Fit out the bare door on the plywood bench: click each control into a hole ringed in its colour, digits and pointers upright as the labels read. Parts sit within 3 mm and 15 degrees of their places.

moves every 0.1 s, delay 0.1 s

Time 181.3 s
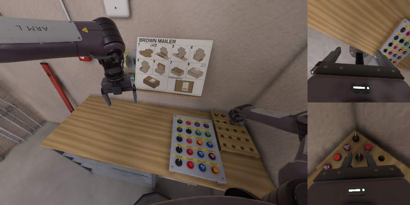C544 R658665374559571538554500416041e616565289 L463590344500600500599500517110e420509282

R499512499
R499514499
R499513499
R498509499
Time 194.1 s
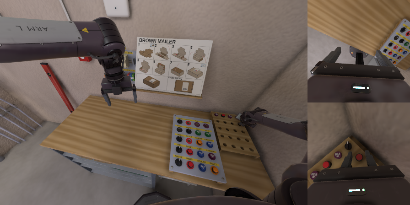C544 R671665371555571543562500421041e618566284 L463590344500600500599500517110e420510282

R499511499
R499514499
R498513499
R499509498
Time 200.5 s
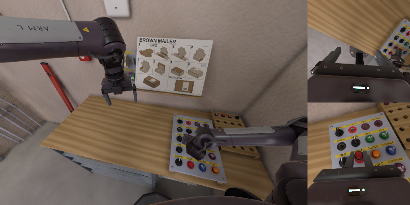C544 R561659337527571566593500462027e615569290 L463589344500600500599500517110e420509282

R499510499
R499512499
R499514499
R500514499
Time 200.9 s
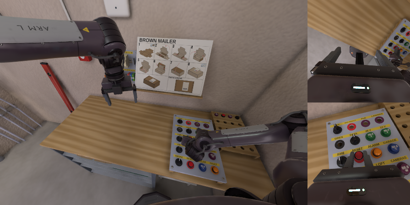C544 R561665337527570566593500462027e610568296 L463589344500600500599500517110e420509282

R500513499
R500511498
R500512498
R500513498
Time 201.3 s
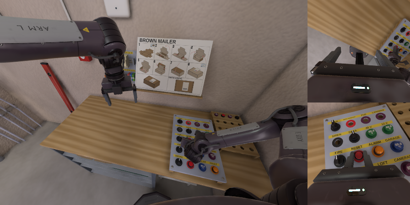C544 R561668338527569567593500462027e608567301 L463589344500600500599500517110e421510283

hold
hold
hold
R500507498
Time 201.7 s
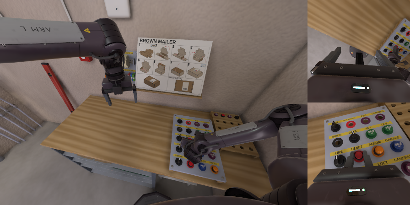C544 R561668339528568568593500462027e607568301 L463590345500600500599500517110e421510284

R500502498
R500499498
R499498498
R499497498
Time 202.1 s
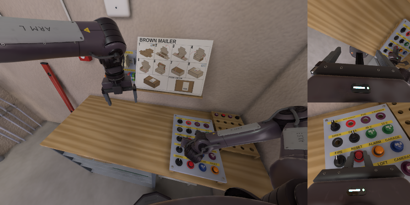C544 R561668337527570566592500462027e609568297 L463589345500600500599500517110e421510282

hold
hold
hold
R499499498500500500500
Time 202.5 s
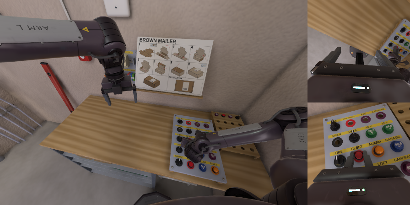C544 R561668337527571566592500462027e609568297 L463589344500600500599500517110e420509281

hold
hold
R500499498
R499499499
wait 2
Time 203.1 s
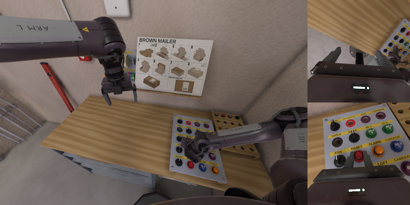C544 R561668337527571566592500462027e609568297 L463589344500600500599500517110e420509282

hold
R500499499500500500513
hold
hold
hold
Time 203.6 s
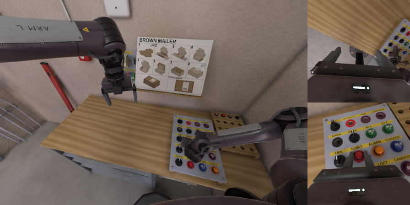C544 R561668337527571566592500462039e609568297 L463589344500600500599500517110e421509282

R499498498
R499492498
R499486498
R499482498500499499500
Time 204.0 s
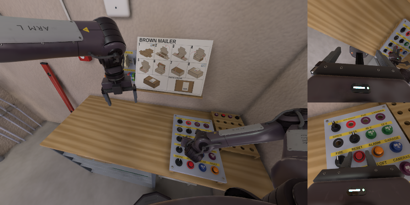C544 R561665337527571565592500462040e612568294 L463589344500600500599500517110e421509282

R502481500
R511483508
R520486516
R528490523e518483475
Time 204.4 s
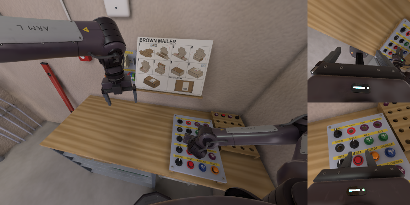C544 R566658341527571566593500463040e617564288 L463589344500600500599500517110e421509282

R535493528e520493466
R539495530e514499470
R540497530e509498480
R539498530
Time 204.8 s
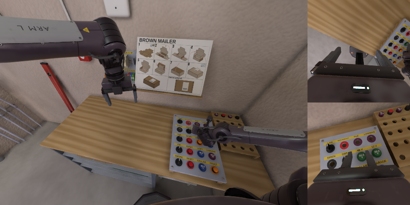C544 R582656354527571565593500463040e623562275 L463589344500600500599500517110e420509282

R537499531
R537500531
R537501530
R538502529
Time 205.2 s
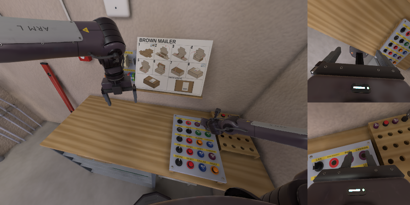C544 R597656367527571565593500463040e624561273 L463590344500600500599500517110e420509282

R538502529
R538502529
R537504529
R537505530e489503523
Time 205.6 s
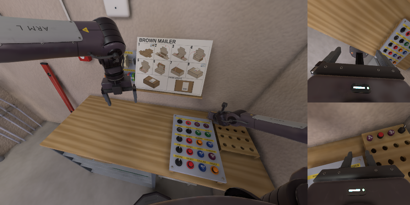C544 R615658380527571566593500463040e623562277 L463589344500600500599500517110e420509282

R536506529e486504526
R532505526
R526507519
R518507513
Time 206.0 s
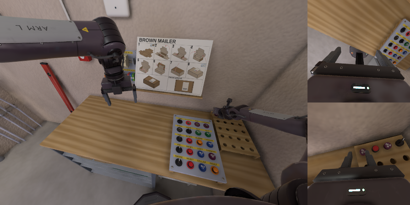C544 R630662393526571566593500463040e618564286 L463589344500600500599500517110e420509281

R511506508
R505504503
R502502500
hold
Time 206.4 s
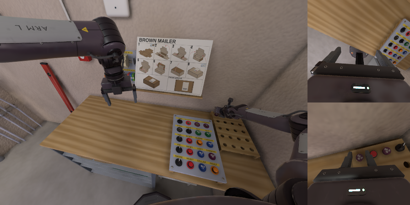C544 R635665396527571566593500463040e614567291 L463589344500600500599500517110e420509281

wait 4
R499498498
hold
R499497498
hold
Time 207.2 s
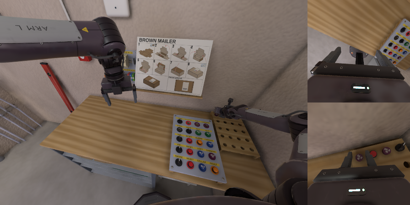C544 R635665396527571566593500463040e614567291 L463589344500600500599500517110e420509281

hold
R499506499
R499513499
R499515498
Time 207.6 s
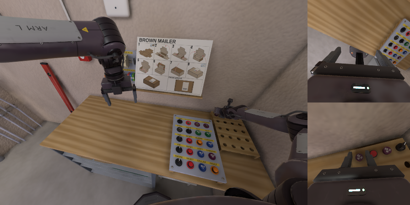C544 R635668396527571566593500463040e613569292 L463589344500600500599500517110e420509282

R499513498
R499510498
R499505498
hold
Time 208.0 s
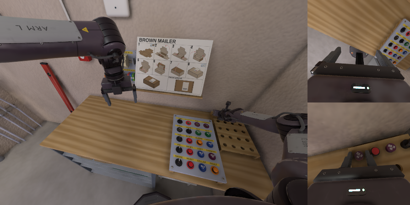C544 R635673396527571566593500463040e611572294 L463589344500600500599500517110e420509281

hold
R499498499500500500460
hold
hold
hold
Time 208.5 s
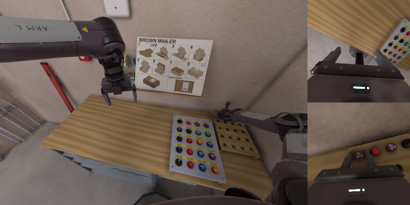C544 R635673396526571566593500463040e611572294 L463589344500600500599500517110e420509281

hold
hold
R500498498
hold
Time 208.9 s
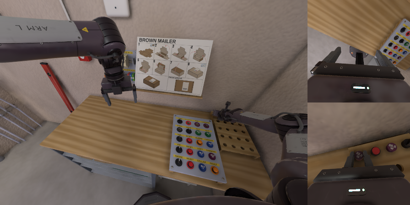C544 R635673396527571566593500463028e611572294 L463589344500600500599500517110e420509281

hold
hold
R499490498
R499480498
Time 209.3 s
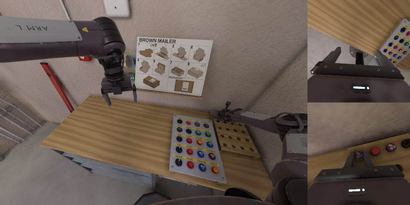C544 R635672396527571566593500463028e611571293 L463589344500600500599500517110e420509281

R498470499
R498466497
R491470491500497500500
R483478485500492500500
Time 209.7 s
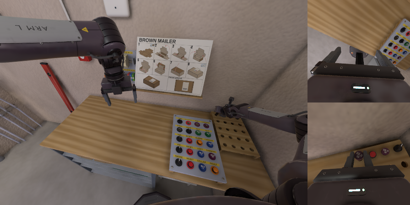C544 R634660395526571566593500463028e615566289 L463589344500600500599500517110e420509281

R478485481500488500500
R476490479500485500500
R476493480500484500500
R477495481500484501500
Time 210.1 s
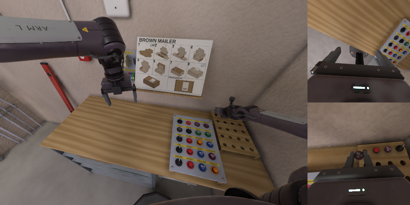C544 R625655388513571569598499482028e622561278 L463589344500600500599500517110e420509282

R478497482501483501500
R479497482501483500500
R480498482500484500500
R480499482500484500500
